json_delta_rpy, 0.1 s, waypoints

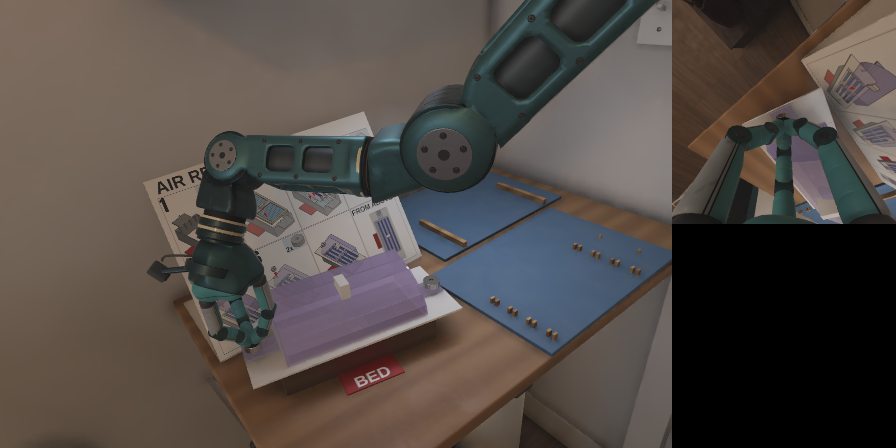R 366 400 85, -1 -6 -100, 54 -84 4, 0, tips 0 -6 152, 5 3 152, -5 3 152. Base. Camera -157 422 525, 83 -27 -49, -37 -92 -12

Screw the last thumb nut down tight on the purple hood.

{"arm": {"position": {"x": -1.3, "y": -1.2, "z": -6.3}, "rotation": {"roll": 0.6, "pitch": -2.6, "yaw": -42.7}, "grip": 0.28, "thumb": {"thumb_x": 0.0, "thumb_y": 26.1, "thumb_z": -19.0}, "index": {"index_x": -34.0, "index_y": -20.0, "index_z": -32.0}, "middle": {"middle_x": 34.0, "middle_y": -20.0, "middle_z": -32.0}}, "base": {"forward": -0.1, "left": 0.0, "turn_left": 0.0}}
